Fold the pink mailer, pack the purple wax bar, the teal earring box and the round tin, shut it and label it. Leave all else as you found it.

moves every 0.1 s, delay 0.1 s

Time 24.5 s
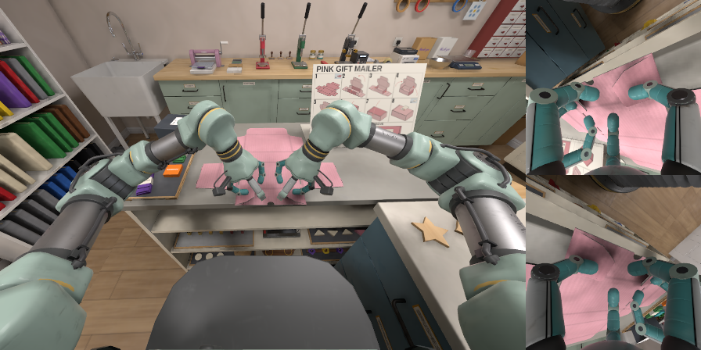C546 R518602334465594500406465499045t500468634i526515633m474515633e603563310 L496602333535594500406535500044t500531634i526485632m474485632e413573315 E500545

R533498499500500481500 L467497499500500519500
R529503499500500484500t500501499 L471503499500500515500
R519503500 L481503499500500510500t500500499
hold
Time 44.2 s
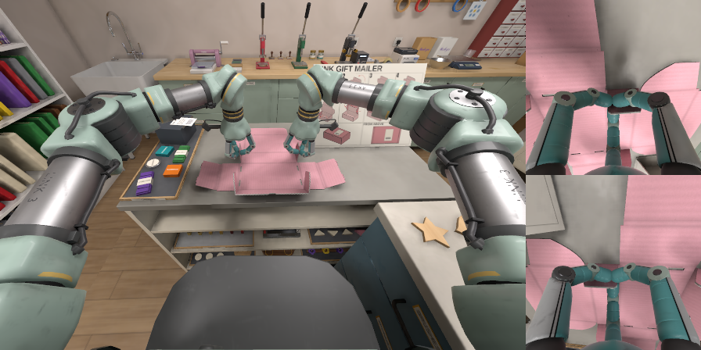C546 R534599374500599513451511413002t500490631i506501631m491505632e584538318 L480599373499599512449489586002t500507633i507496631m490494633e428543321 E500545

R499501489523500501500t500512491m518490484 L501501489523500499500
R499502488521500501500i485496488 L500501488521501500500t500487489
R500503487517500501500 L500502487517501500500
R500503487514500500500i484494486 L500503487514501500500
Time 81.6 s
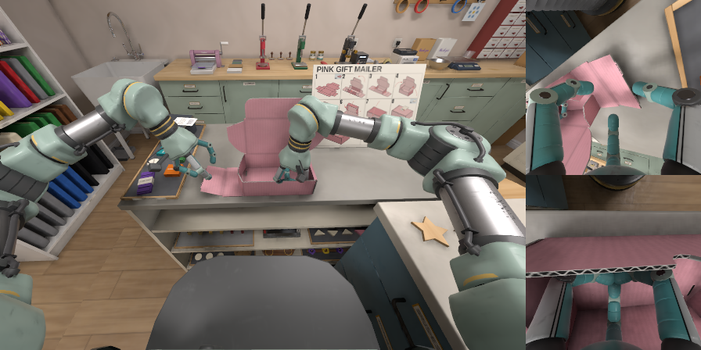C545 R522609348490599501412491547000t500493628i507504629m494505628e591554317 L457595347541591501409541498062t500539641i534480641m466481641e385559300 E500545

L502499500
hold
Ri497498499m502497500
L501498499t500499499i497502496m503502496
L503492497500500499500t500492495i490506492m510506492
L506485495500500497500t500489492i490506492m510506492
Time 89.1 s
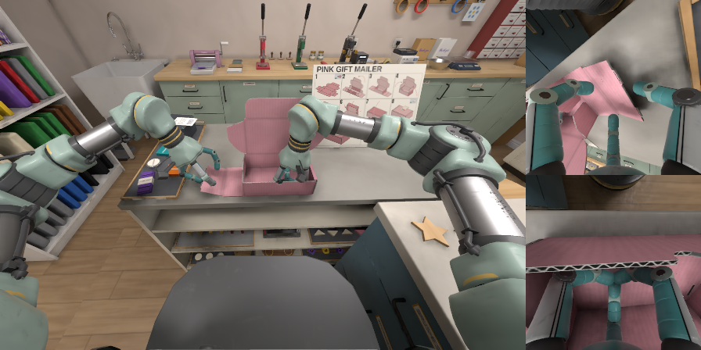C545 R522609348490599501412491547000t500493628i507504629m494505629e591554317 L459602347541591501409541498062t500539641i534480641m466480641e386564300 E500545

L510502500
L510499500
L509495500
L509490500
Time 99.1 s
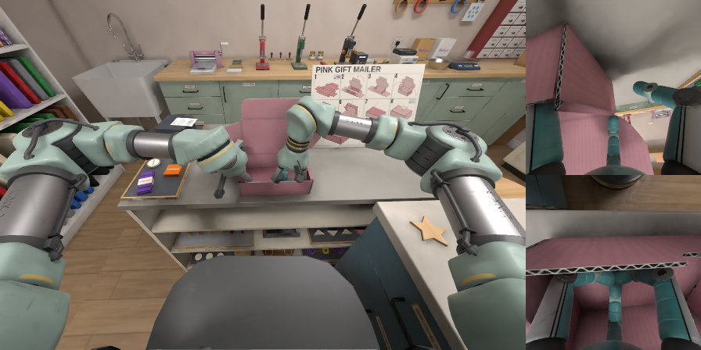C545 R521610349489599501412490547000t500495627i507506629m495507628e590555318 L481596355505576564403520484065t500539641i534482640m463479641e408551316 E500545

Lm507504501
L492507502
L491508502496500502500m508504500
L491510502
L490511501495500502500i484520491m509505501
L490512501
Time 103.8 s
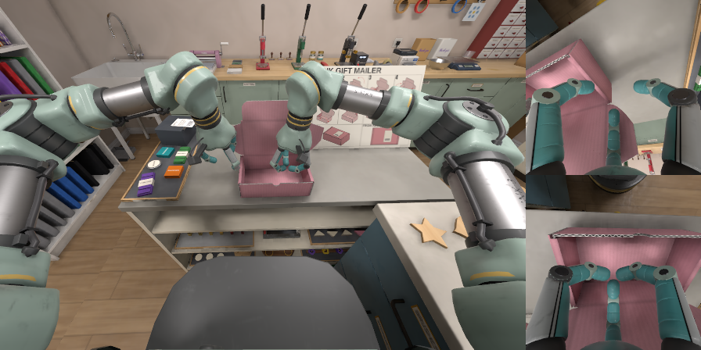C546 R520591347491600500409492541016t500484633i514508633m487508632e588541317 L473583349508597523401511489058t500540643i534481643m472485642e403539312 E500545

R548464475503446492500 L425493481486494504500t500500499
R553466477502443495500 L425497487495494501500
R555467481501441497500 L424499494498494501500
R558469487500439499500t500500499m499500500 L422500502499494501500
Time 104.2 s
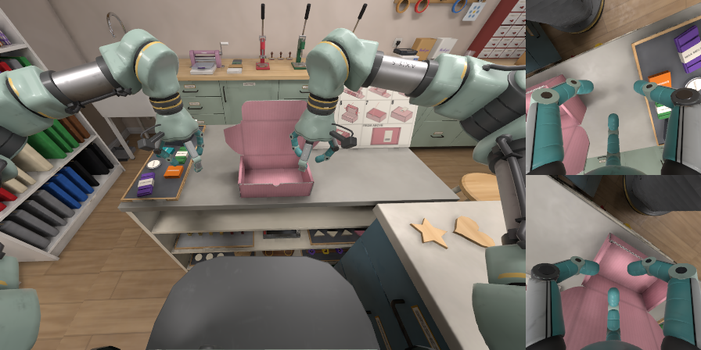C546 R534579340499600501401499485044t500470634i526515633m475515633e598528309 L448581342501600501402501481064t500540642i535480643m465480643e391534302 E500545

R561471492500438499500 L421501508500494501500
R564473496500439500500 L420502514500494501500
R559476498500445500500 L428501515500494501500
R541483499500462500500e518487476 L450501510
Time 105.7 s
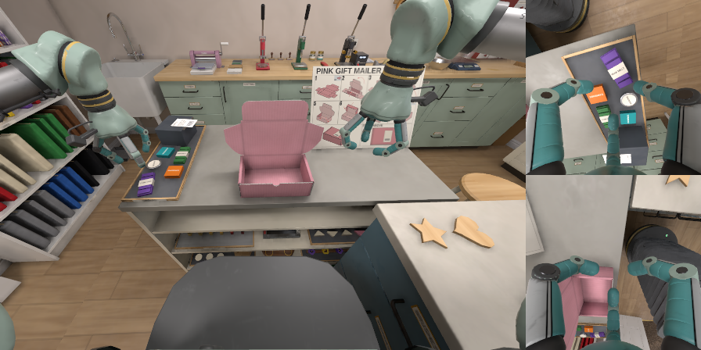C546 R564565337500600500460500408045t500470633i526515633m474515633e616517290 L410582347500600500404500471064t500540642i535480643m465480643e376535287 E500545

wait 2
L501499499t500501500i501499500m499499500
Lt500508504i507496503m493496503
Lt500523507i519489506m481489506
Lt500535505i526485505m474485505
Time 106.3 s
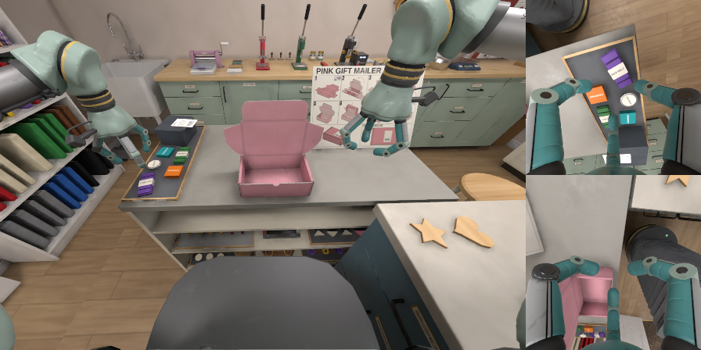C546 R564565337500600500460500408045t500470633i526515633m474515633e616517290 L410581347500600500404500471073t500545645i539478644m462478644e376535287 E500545

Lt500530501i525486502m475486502
Li520489498m480489498
Lt500509498
Lt500506498
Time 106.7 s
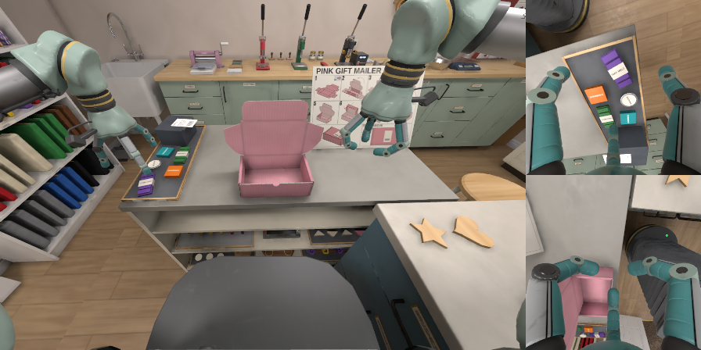C546 R564565337500600500460500408045t500470633i526515633m474515633e616517290 L410582347500600500404500471140t500579648i568461648m433461648e376535287 E500545

Lt500504499
Lt500501500m499499500
Rt500499500i501500500 Lt500499500
Rt500492507i507504507m493504507
Rt500480512i522513514m477513514
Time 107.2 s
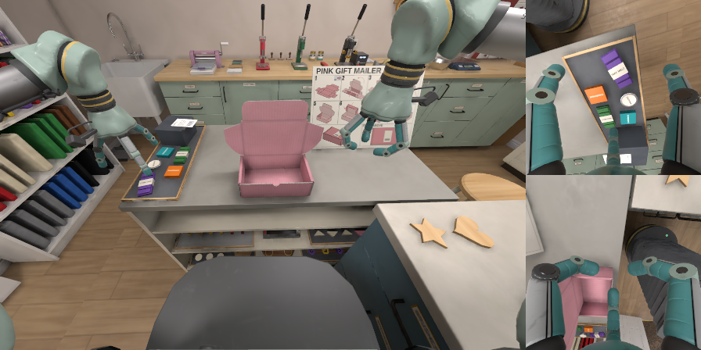C546 R564565337500600500460500408045t500470633i526515633m474515633e616517290 L410582347500600500404500471142t500583647i571459647m429459647e376535287 E500545

Rt500461514i536521514m464521514
Rt500461508i533519508m467519508
Rt500472502i521512501m479512501
Rt500484498i512507498m487507498
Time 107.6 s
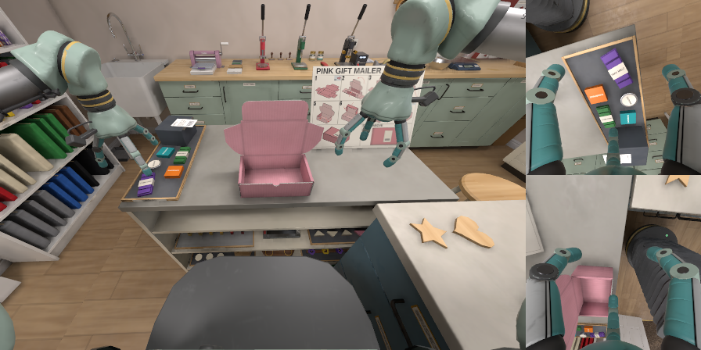C546 R564565337500600500460500408118t500434649i559534649m442534649e616517290 L410582347500600500404500471142t500582646i571459647m429459647e376535287 E500545

hold
hold
hold
R499497501500497500500t500508500i497498500m504498500 L498508497t500493500i495503500m505503500
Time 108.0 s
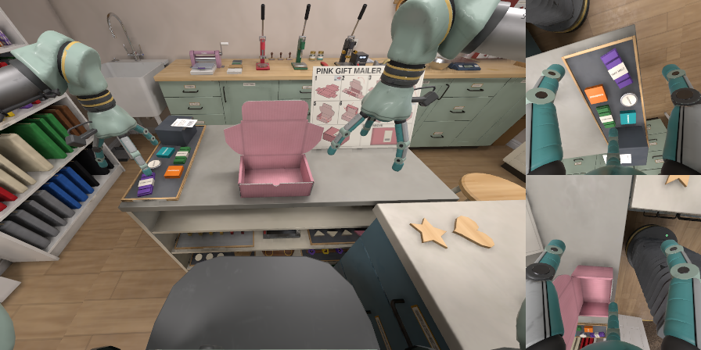C546 R564565337500600500460500408142t500418647i570541647m429540647e616517290 L410582347500600500404500471142t500582646i571459647m429459647e376535287 E500545

R498495503500495500500t500506500 L497515495t500487500i489506500m511506500
R497493505500493500500t500505500m504498500 L497516494t500488500
R497492507500492500500t500503500i497498500m504498500 L498509496t500491500i490505500m509505500
R496490509500492500500m504498500 Lt500494500i490505500m509505500
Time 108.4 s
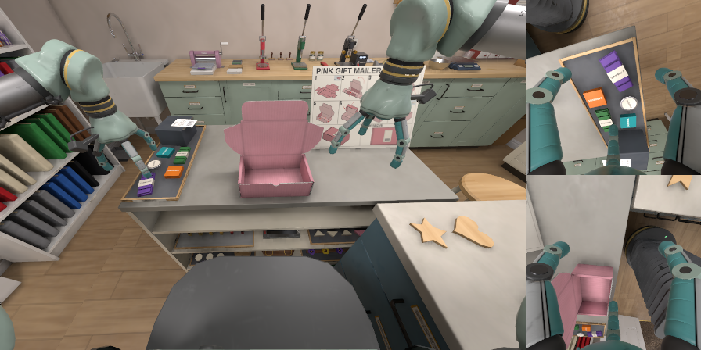C546 R563564338500600500464500407137t500424647i567539647m433538647e615516291 L409585346500600500404500471126t500571647i561465647m438464647e374537286 E500545

R496489511500492500500i497498500m504498500 Lt500495500i490506500m509506500
R496488513500492500500t500502499i497499499m503498499 Lt500495500i490506500m509505500
R496487514500490500500i498499499m503498499 Lt500494500i490506500m509505500
R496485515501480500500t500503500i497498500m504498500 Lt500493500i490506500m510505500
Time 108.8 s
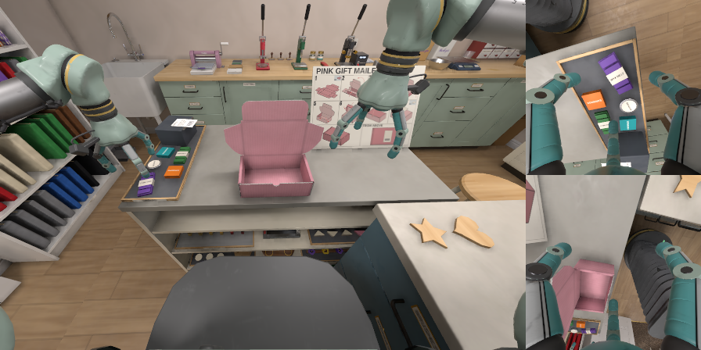C546 R562561342500600500473500404129t500427647i563537647m438536647e611514293 L409586346500600500404500471105t500564647i550471647m448470647e374538285 E500545

R495484517501469500500t500503500i496498500m505498500 Lt500492500i490506500m509505500
R495481520501460500500t500504500i496498500m505497500 Lt500492500i491505500m510506500
R495480522500456500500i496498500m504497500 Lt500491500i496502500m509505500
R495478525500454500500t500503500i496498500m504497500 Lt500492500i496502500m504503500
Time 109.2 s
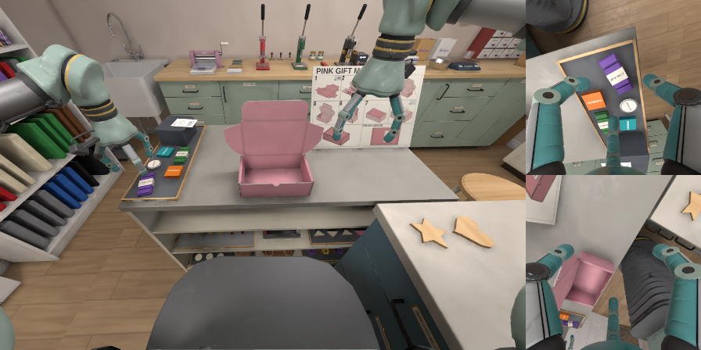C546 R560557347500600500501500400119t500431646i559534647m443533647e606510295 L409586346500600500404500471082t500555647i539477647m459476647e374538285 E500545

R494477526500455500500t500503500i496498500m505497500 Lt500490500m503502500
R496482519501467500500t500503500i496498500m505498500 Lt500498500i494503499m505503499
Rt500504500i496497500m505498500 Lt500490498i485509496m516509496
Rt500504500i496497500m505497500 Lt500498499i498501499m502501499
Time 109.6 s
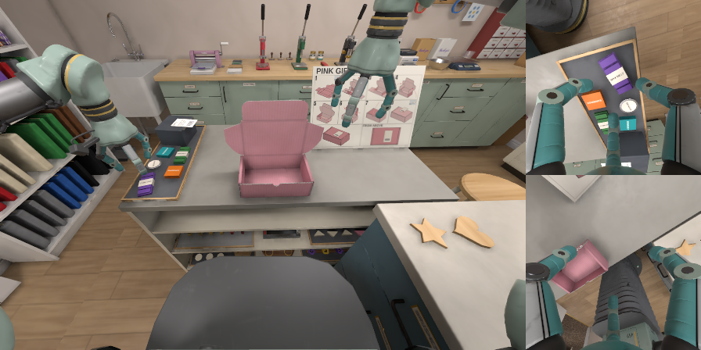C546 R558550356500600499547499412109t500435646i555532647m448530646e597505298 L409586346500600500404500471068t500544647i535480647m465480647e374538285 E500545

Rt500504500i496497500m505497500 Lt500489498i492505498m508505498
R501499499t500504500i496498500m505497500 Lt500500501i508496502m492495502
Rt500504500i496498500m505497500
Rt500504500i496498500m505497500
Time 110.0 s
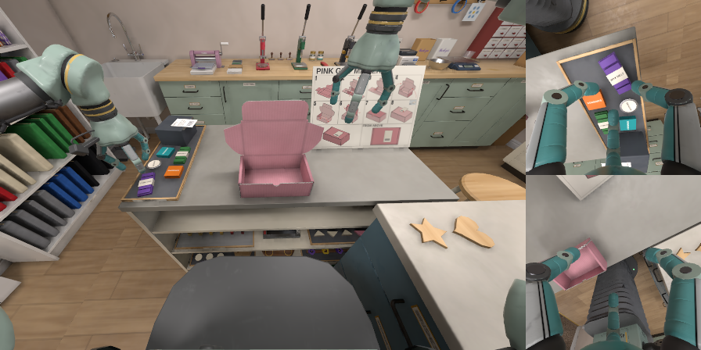C546 R558549356500600500553500415099t500440646i550529647m454527646e596505298 L409586346500600500404500471051t500537645i528484645m472484645e374538285 E500545

Rt500504500i496497500m504497500
Rt500504500i496497500m504497500
Rt500504500i496497500m504498500 Li501499500
Rt500504500i496498500m504498500
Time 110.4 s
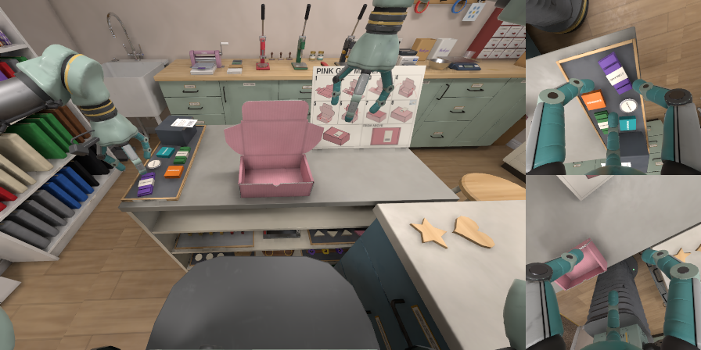C546 R558549357500600500553500415088t500445646i546526647m459523646e596505298 L409586346500600500404500471064t500540647i535480647m465480647e374538285 E500545

Rt500504500i496498500m504498500
Rt500505500i496498500m504498500
Rt500505500i496498500m504498500
Rt500505500i496498500m504498500
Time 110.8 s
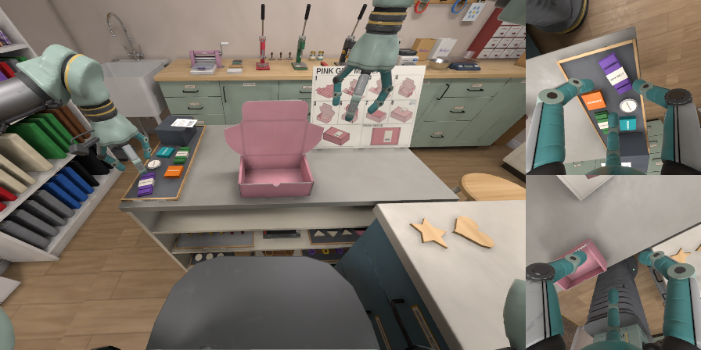C546 R558549357500600500553500415078t500450646i542524647m463521646e596505298 L409586346500600500404500471065t500540647i535480647m465480647e374538285 E500545

Rt500505500i496498500m504498500
Rt500505500i496498500m504498500
Rt500505500i496497500m504498500
Rt500505500i496497500m504498500
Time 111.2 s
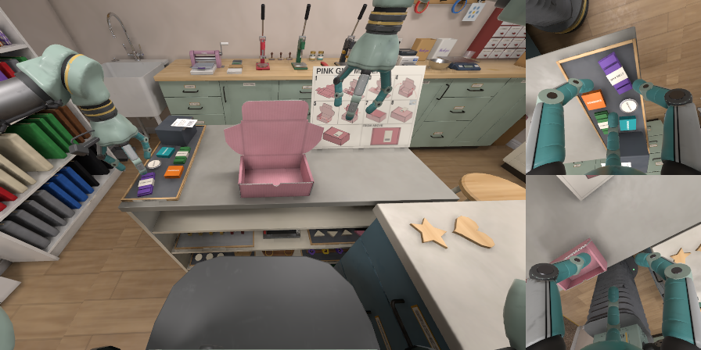C546 R558549357500600500553500415067t500456646i537522647m467519647e596505298 L409586346500600500404500471065t500540647i535480647m465480647e374538285 E500545

Rt500505500i495497500m504497500
Rt500504500i495498500m504497500
Rt500505500i495498500m504497500
Rt500504500i495497500m504498500
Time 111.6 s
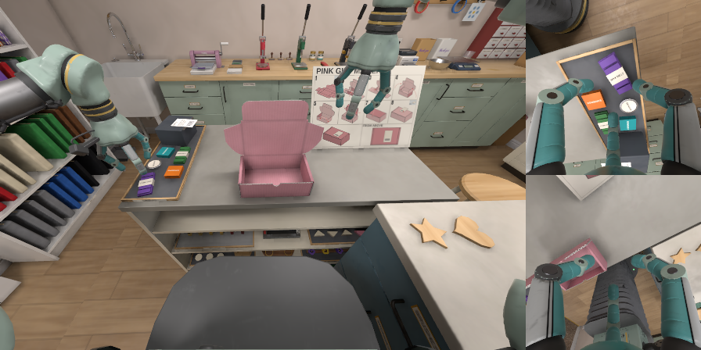C546 R558549357500600500553500415056t500462646i532518647m472516646e596505298 L409586346500600500404500471065t500540647i535480647m465480647e374538285 E500545

Rt500504500i495497500m504498500
Rt500504500i495497500m504498500
Rt500504500i495497500m504498500
Rt500504500i495497500m504498500
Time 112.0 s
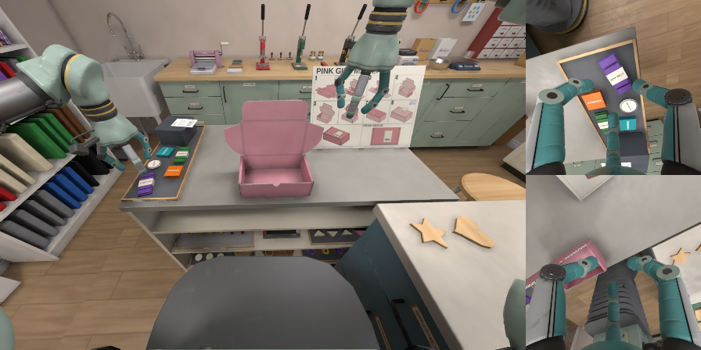C546 R558549357500600500553500415045t500467646i527515647m476514646e596505298 L409586346500600500404500471065t500540647i535480647m465480647e374538285 E500545

Rt500504500i495497500m504498500
Rt500504500i495497500m504498500
Rt500504500i495497500m504498500
Rt500504500i495497500m504498500
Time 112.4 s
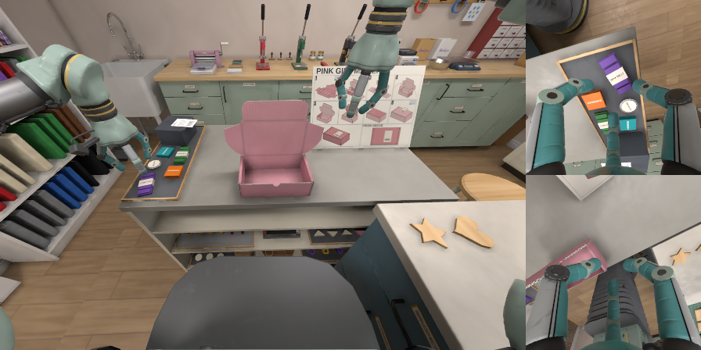C546 R558549357500600500553500415034t500472646i521512647m481511647e596505298 L409586346500600500404500471065t500540647i535480647m465480647e374538285 E500545

Rt500504500i495497500m504497500
Rt500504500i495497500m504497500
Rt500504500i495497500m504497500
Rt500504500i495497500m504498500
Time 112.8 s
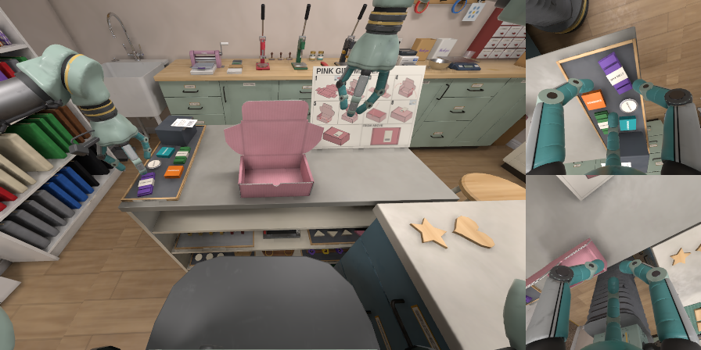C546 R558549357500600500553500415023t500477646i515509647m485508647e596505298 L409586346500600500404500471065t500540647i535480647m465480647e374538285 E500545

Rt500504500i495497499m505498500
Rt500504500i495497499m505498500
Rt500504500i495497500m505497500
Rt500504500m505497500
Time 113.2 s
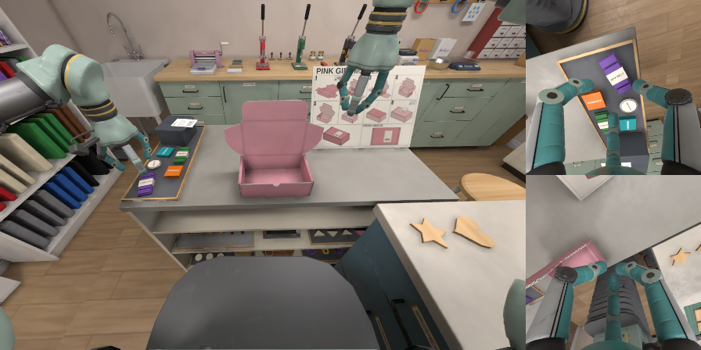C546 R558549357500600500553500415012t500481646i510506646m490506647e596505298 L409586346500600500404500471065t500540647i535480647m465480647e374538285 E500545

Rt500504500i496498500m505497500
Rt500504500i496498499
Rt500505500i496498499
Rt500505500 L500508499
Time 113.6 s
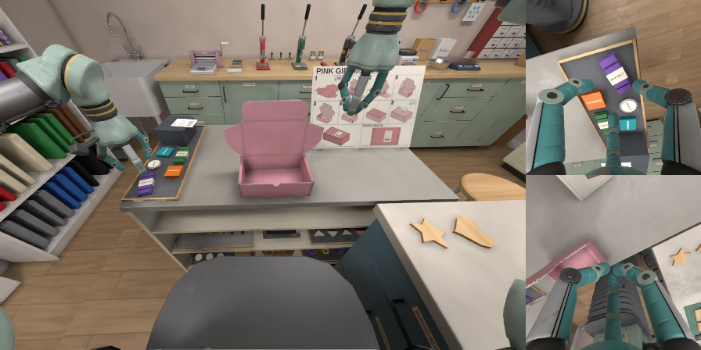C546 R558549357500600500553500415003t500486646i507504647m494503648e596505298 L409586346500600500404500471065t500540647i535480647m465480647e374538285 E500545

Rt500505500 L500526499501501500500
Rt500505500 L500540499
Rt500505500 L500543499
Rt500502499i495498498m505497497 L500536499
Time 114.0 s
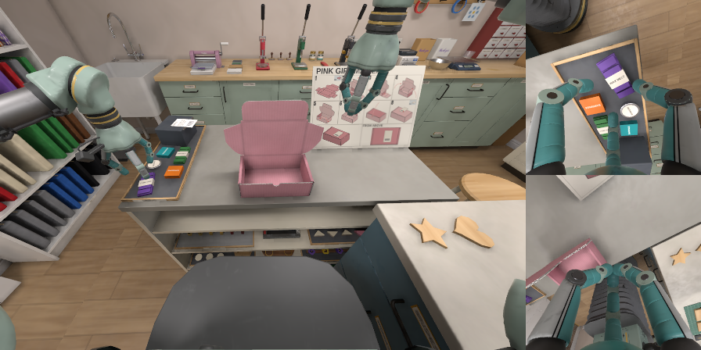C546 R558549357500600500553500415000t500491647i507503648m494503648e596505298 L409593346500600500404500472065t500540647i535480647m465480647e373542285 E500545

Rt500504498i492496496m508496496 L501526498
Rt500504497 L501518498500500500500
L501511499
Rm507496496 L501507499
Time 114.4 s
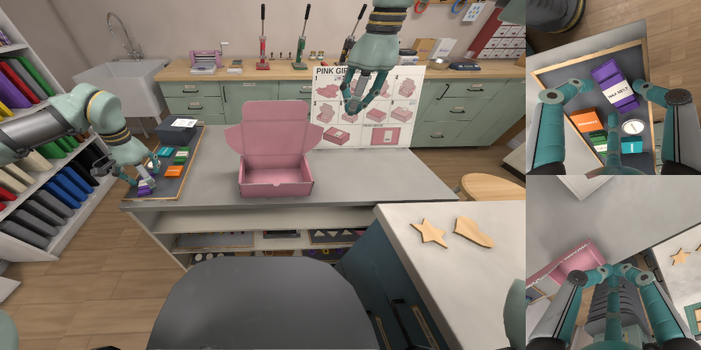C546 R558549357500600500553500415000t500492647i506503648m494503648e596505298 L409603346500600500404500472065t500540647i535480647m465480647e372547285 E500545

hold
hold
hold
Ri493496496 Lt500492500i493504500m507504500
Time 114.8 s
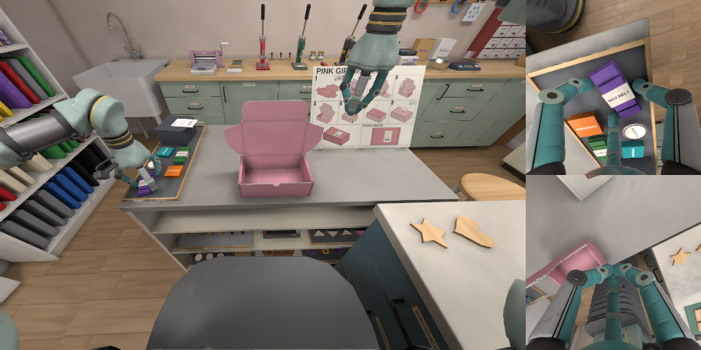C546 R558549357500600500553500415000t500492647i506503648m494503648e596505298 L409605346500600500404500472065t500540647i535480647m465480647e372548285 E500545

Rm506496496 Lt500497499i497502499m503502499
Ri494496496 Lt500490497i487508496m514508496
Lt500482494i477513491m523514491
Lt500476491i471517487m529517486
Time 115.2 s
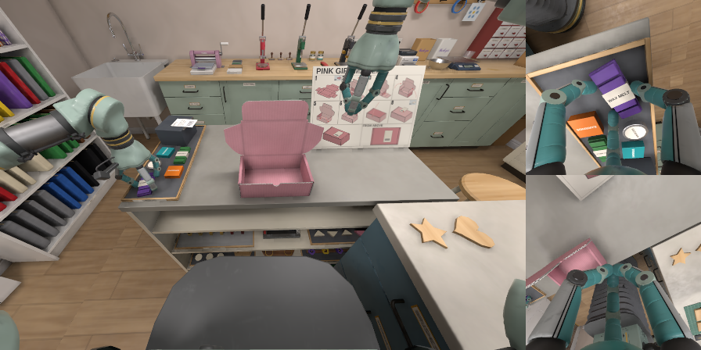C546 R558549357500600500553500415000t500491647i506503648m494503648e596505298 L409606346500600500404500472051t500535646i528483645m472483645e372548285 E500545

Lt500476491i480515490m520515490
Lt500472490i486515492m515515491
Lt500474491i490514494
Lt500475492i494513496m506513496
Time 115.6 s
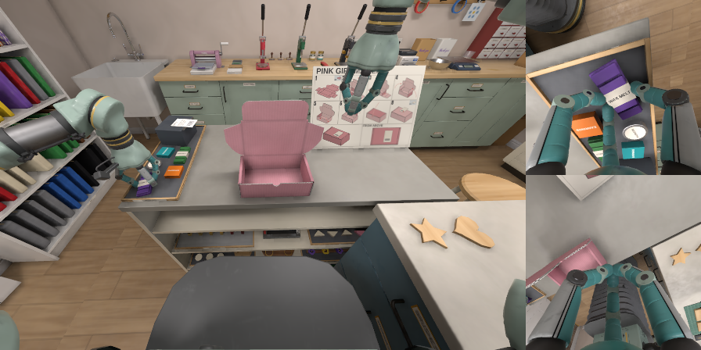C546 R558549357500600500553500415000t500491647i506503647m494503648e596505298 L409606346500600500404500472031t500535646i510485640m491485640e372548285 E500545

Rm505497496 Lt500477493i497512497m502513498
Lt500480494i500510498m500510499
Lt500483495i503509499m498509499
Ri495497497 L500496499t500485496i506507501m495507501
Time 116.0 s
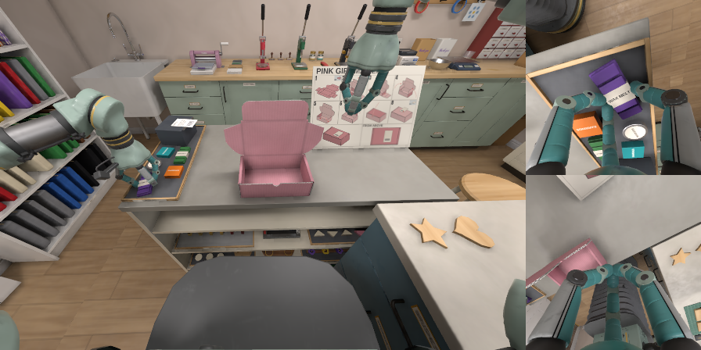C546 R558549357500600500553500415000t500492647i506503647m493503647e596505298 L409605346500600500404500472031t500535646i509485641m492485641e372548285 E500545

L500491499t500487497i507506502m493506502
L501483499t500488497i508505502m492506502
L501475499t500489497i508505502m491505502
L501466499t500490497i506505501m493505501
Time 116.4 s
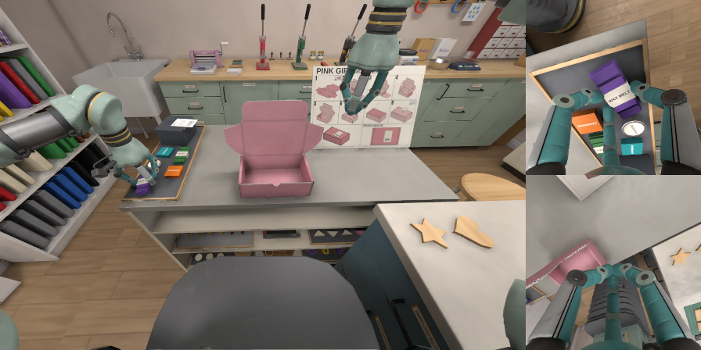C546 R558549357500600500553500415000t500492647i506503647m493503647e596505298 L409603346500600500404500472036t500535647i514484643m487484643e373547285 E500545

L501458499i503505500m497505500
L501460499t500487496i500507499m500507499
L501472499t500486496i497508498m504508498
Lt500485495i496509497m504509497
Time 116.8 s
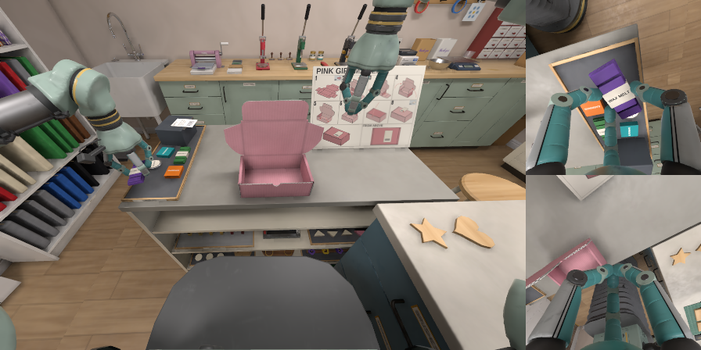C546 R558549357500600500553500415000t500492647i506503647m493503647e596505298 L409591346500600500404500472038t500535647i517484644m483484643e373542285 E500545

hold
Li497508498
hold
L504498498
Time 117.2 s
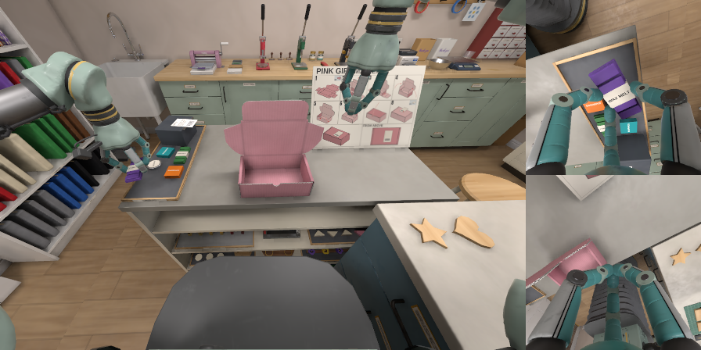C546 R558549357500600500553500415000t500492647i506503647m493503647e596505298 L409589346500600500404500472037t500535647i516484643m484484643e374540285 E500545

L517495495500502500500t500486496i498508498m502508498
Rt500503498 L534493491500504500500
L550490488500506500500e515491517
Rm505496497 L561489487500507500500
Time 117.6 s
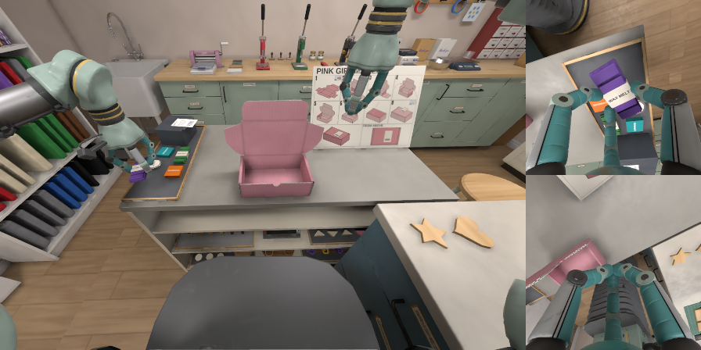C546 R558549357500600500553500415000t500492646i506503647m493503647e596505298 L415588344500600500403500474037t500535647i516484643m484484643e375540286 E500545

Ri496497497 L569487487500507500500
L574488487500507500500
Rm505497497 L578489489500507500500
L581490491500506500500
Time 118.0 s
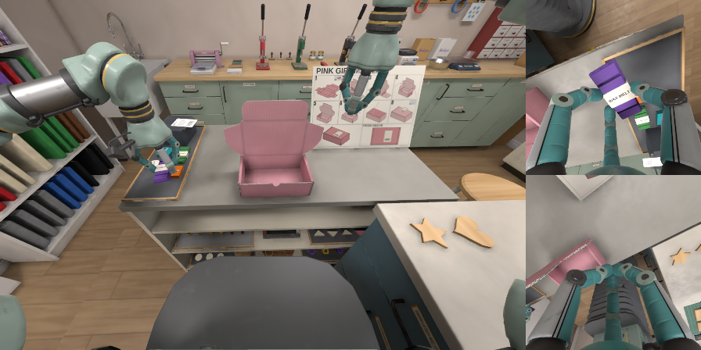C546 R558549357500600500553500415000t500491646i506503647m493503647e596505298 L437584341500600500402500482037t500535647i516484643m484484643e382536294 E500545

L585492493500506499500
L587494496500506499500
L589496499500507499500
L591498502500507499500
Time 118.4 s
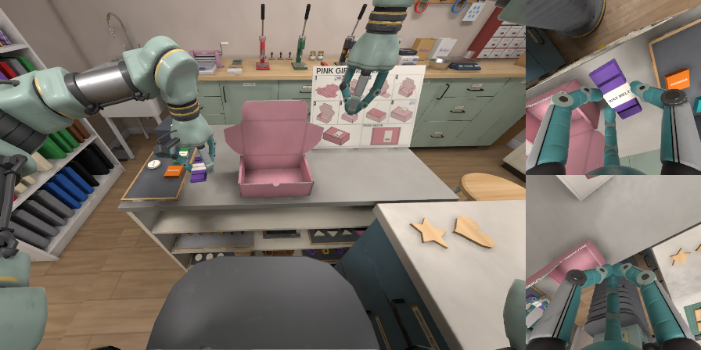C546 R558549357500600500553500415000t500491646i506503647m493503647e596504298 L464582339500600500401500489037t500535647i516484643m484484643e398534307 E500545

L592499505500507500500
L591500508500506500500
L587500510
L581501512
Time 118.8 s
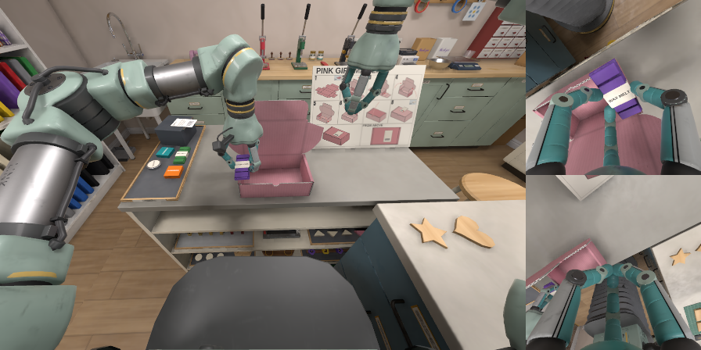C546 R558549356500600500553500415000t500491646i506503647m493503647e595504298 L493582341499600500400499496037t500535647i516484643m484484643e424533318 E500545

L572502513501501499500
L562504514501501499500
L549512515
L537523515
